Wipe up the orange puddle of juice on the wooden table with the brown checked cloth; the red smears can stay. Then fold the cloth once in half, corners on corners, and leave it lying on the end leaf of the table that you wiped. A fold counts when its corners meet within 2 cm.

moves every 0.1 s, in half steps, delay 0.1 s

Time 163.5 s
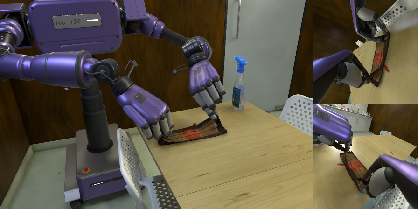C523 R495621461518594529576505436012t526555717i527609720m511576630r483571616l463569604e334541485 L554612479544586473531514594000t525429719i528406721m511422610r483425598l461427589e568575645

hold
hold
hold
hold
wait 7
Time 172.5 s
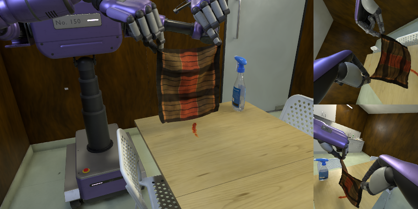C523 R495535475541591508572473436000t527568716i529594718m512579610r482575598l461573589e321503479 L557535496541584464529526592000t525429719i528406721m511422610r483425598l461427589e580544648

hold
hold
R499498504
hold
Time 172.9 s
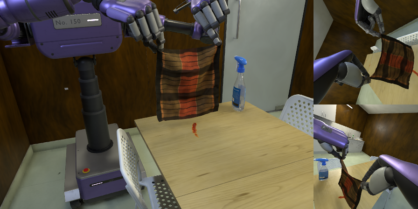C523 R495535475541591508572473436000t527568716i529594718m512579610r482575598l461573589e321503479 L558535496541584464529526592000t525429719i528406721m511422610r483425598l461427589e580544648

hold
hold
hold
hold
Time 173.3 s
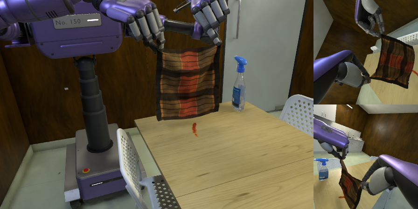C523 R495535475541591508572473436000t527568716i529594718m512579610r482575598l461573589e321503479 L558535496541584464529526592000t525429719i528406721m511422610r483425598l461427589e580544648

hold
hold
hold
hold
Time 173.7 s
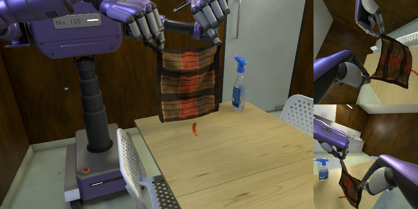C523 R495535475541591508572473436000t527568716i529594718m512579610r482575598l461573589e321503479 L558535496541584464529526592000t525429719i528406721m511422610r483425598l461427589e580544648

hold
hold
hold
hold
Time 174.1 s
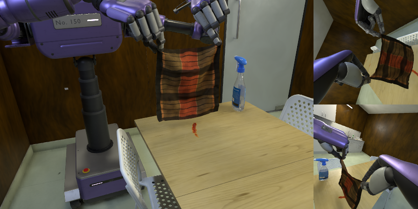C523 R495535475541591508572473436000t527568716i529594718m512579610r482575598l461573589e321503479 L558535496541584464529526592000t525429719i528406721m511422610r483425598l461427589e580544648

hold
hold
hold
hold
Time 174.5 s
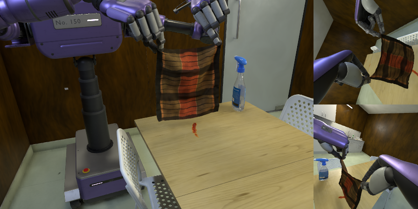C523 R495535475541591508572473436000t527568716i529594718m512579610r482575598l461573589e321503479 L558535496541584464529526592000t525429719i528406721m511422610r483425598l461427589e580544648

hold
hold
hold
hold
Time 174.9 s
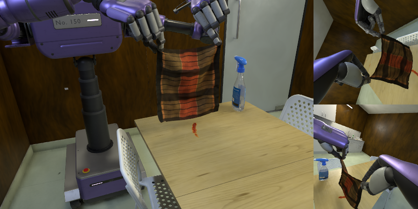C523 R495535475541591508572473436000t527568716i529594718m512579610r482575598l461573589e321503479 L558535496541584464529526592000t525429719i528406721m511422610r483425598l461427589e580544648

hold
hold
hold
hold
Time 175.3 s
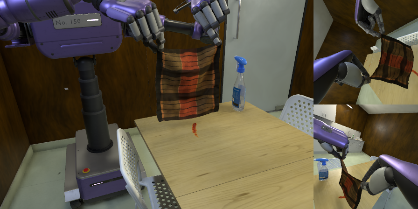C523 R495535475541591508572473436000t527568716i529594718m512579610r482575598l461573589e321503479 L558535496541584464529526592000t525429719i528406721m511422610r483425598l461427589e580544648

hold
hold
hold
hold
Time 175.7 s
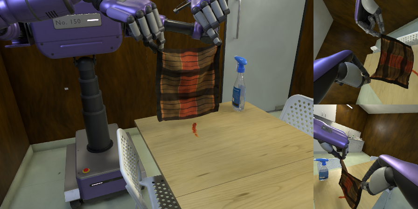C523 R495535475541591508572473436000t527568716i529594718m512579610r482575598l461573589e321503479 L558535496541584464529526592000t525429719i528406721m511422610r483425598l461427589e580544648

hold
hold
R499524504 L506524507
R500552506 L511550509
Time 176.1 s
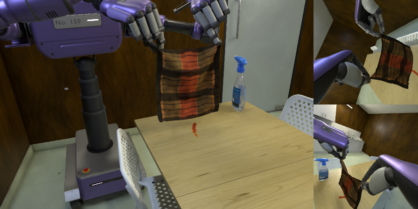C523 R495535475541591508572473436000t527568716i529594718m512579610r482575598l461573589e321503479 L558535496541584463529526592000t525429719i528406721m511422610r483425598l461427589e580544648

R502568501 L511564503
R506564490 L511562493
R506554478e506540500 L509554481
R509548471 L511550472
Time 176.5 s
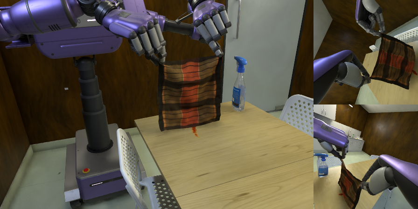C523 R496549474541591508572473436000t527568716i529594718m512579610r482575598l461573589e321511479 L560549495541584464529526592000t525429719i528406721m511422610r483425598l461427589e580546655

R511546466 L511548466
R510548462 L511548464
R510544460 L510544462
R512542459499502498500 L512542461
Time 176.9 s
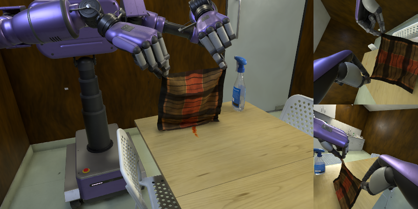C523 R499560466540591509572474436000t527568716i529594718m512579610r482575598l461573589e322517479 L563560487541584465529525593000t525429719i528406721m511422610r483425598l461427589e578552651

R514542459e521532507 L514540459
R513540457e521526507 L513540457
R513538457 L513538457
R513536455 L513536457
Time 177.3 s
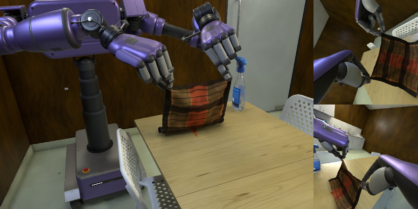C523 R502570455540591510573475436000t527568716i529594718m512579610r482575598l461573589e326522480 L566570476541584465528525593000t525429719i528406721m511422610r483425598l461427589e575560642

R513538457 L513538457
R513538457 L513538455
R513540457 L513538457
R513538457 L513538457
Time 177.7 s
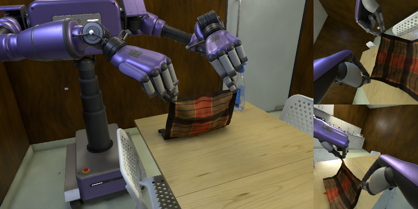C523 R505578446540591510573475436000t527568716i529594718m512579610r482575598l461573589e329526481 L569578467541585465528524593000t525429719i528406721m511422610r483425598l461427589e572564637

R513538457 L513536457
R513536457e542524518 L513538455
R513536455 L513536455
R515534455 L515534455
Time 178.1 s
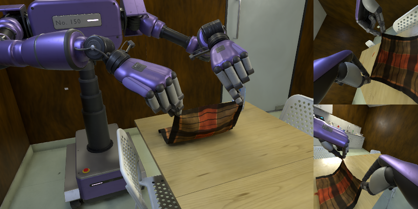C523 R509588435540591511573475436000t527568716i529594718m512579610r482575598l461573589e337531485 L573588456541585465528524593000t525429719i528406721m511422610r483425598l461427589e568570627

R515534455e557526528 L514532453
R513532455e562514529 L514532453
R512528451e568514535 L514530451
R512524451e579522545 L514528451
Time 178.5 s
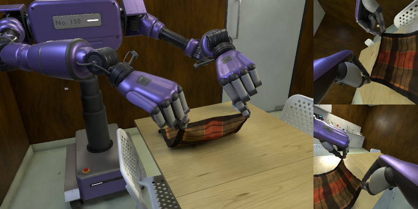C523 R512596424540591511573476436000t527568716i529594718m512579610r482575598l461573589e346533489 L577596445541585465528524593000t525429719i528406721m511422610r483425598l461427589e564572619

R513520457e587522553 L513524455
R509520466496504499500e588516557 L510518462
R504510482 L505508480
hold
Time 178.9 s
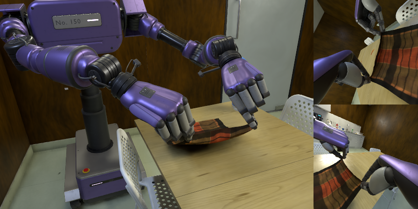C523 R515601416540591512574476437000t527568716i529594718m512579610r482575598l461573589e358535497 L579602437540585465528524593000t524429719i528406721m511422610r483425598l461427589e561574612

hold
L499492502
hold
hold
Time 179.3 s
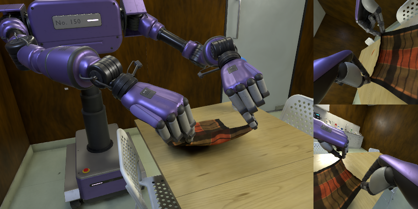C523 R515601416540591509572475436000t527568716i529594718m512579610r482575598l461573589e357535496 L579601437541584464529526592000t525429719i528406721m511422610r483425598l461427589e561574613

R492492508 L498498501
R493494506 L500498500
hold
L500500500
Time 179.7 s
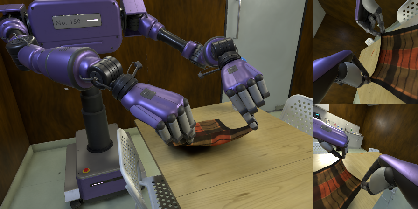C523 R515601415540591509572474436000t527568716i529594718m512579610r482575598l461573589e358535496 L579601437541584464529526592000t524429719i528406721m511422610r483425598l461427589e561574612

hold
hold
hold
hold
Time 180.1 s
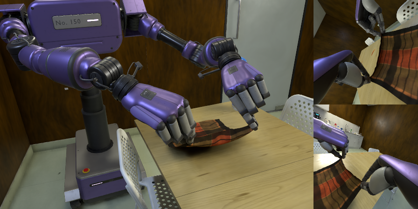C523 R516602415540591509572474436000t527568716i529594718m512579610r482575598l461573589e358535497 L579601436541584464529526592000t524429719i528406721m511422610r483425598l461427589e560574612

hold
hold
hold
hold
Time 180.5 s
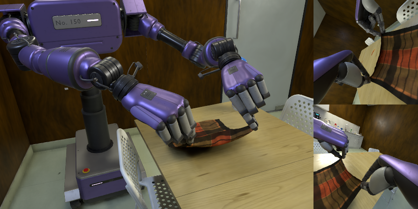C523 R516602415540591509572474436000t527568716i529594718m512579610r482575598l461573589e358535497 L579601436541584464529526592000t524429719i528406721m511422610r483425598l461427589e560574612

hold
hold
hold
hold
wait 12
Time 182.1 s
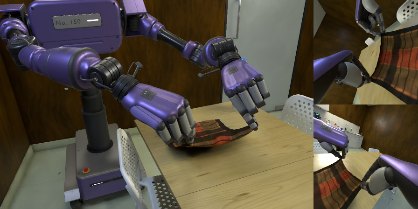C523 R516602415540591509572474436000t527568716i529594718m512579610r482575598l461573589e358535497 L579601436541584464529526592000t524429718i529406721m511422610r483425598l461427589e560574612

hold
hold
hold
hold
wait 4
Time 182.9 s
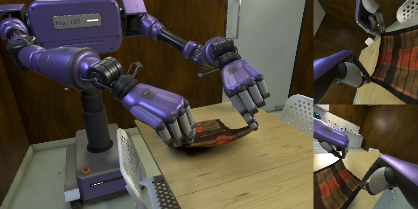C523 R516602415540591509572474436000t527568716i529594718m512579610r482575598l461573589e358535497 L579601436541584464529526592000t524429719i528406721m511422610r483425598l461427589e560574612

hold
hold
hold
hold
hold
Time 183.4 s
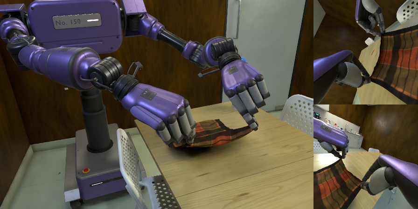C523 R516602415540591509572474436000t527568716i529594718m512579610r482575598l461573589e358535497 L579601436541584464529526592000t524429718i529406721m511422610r483425598l461427589e560574612

hold
hold
hold
hold
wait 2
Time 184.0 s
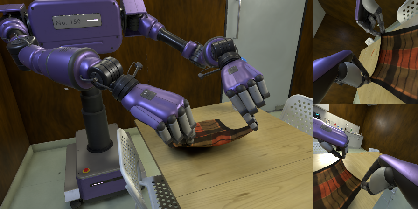C523 R516602415540591509572474436000t527568716i529594718m512579610r482575598l461573589e358535497 L579601436541584464529526592000t524429719i528406721m511422610r483425598l461427589e560574612

hold
hold
hold
hold
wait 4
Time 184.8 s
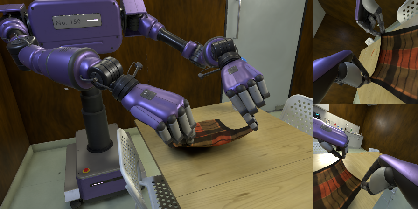C523 R516602415540591509572474436000t527568716i529594718m512579610r482575598l461573589e358535497 L579601436541584464529526592000t524429718i529406721m511422610r483425598l461427589e560574612

hold
hold
hold
hold
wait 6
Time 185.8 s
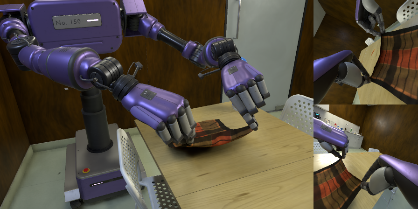C523 R516602415540591509572474436000t527568716i529594718m512579610r482575598l461573589e358535497 L579601436541584464529526592000t524429718i529406721m511422610r483425598l461427589e560574612

hold
hold
hold
hold
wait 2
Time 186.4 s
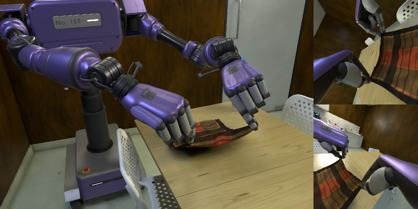C523 R516602415540591509572474436000t527568716i529594718m512579610r482575598l461573589e358535497 L579601436541584464529526592000t524429718i529406721m511422610r483425598l461427589e560574612

hold
hold
hold
hold
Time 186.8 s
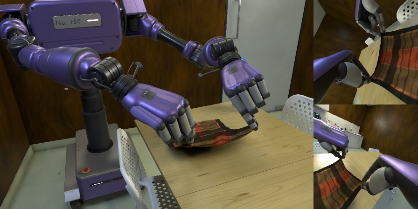C523 R516602415540591509572474436000t527568716i529594718m512579610r482575598l461573589e358535497 L579601436541584464529526592000t524429718i529406721m511422610r483425598l461427589e560574612

hold
hold
hold
hold
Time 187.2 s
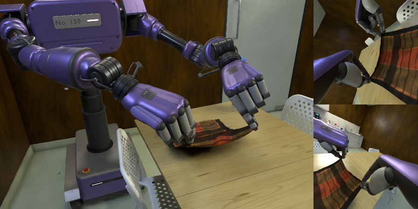C523 R516602415540591509572474436000t527568716i529594718m512579610r482575598l461573589e358535497 L579601436541584464529526592000t524429718i529406721m511422610r483425598l461427589e560574612

hold
hold
hold
hold
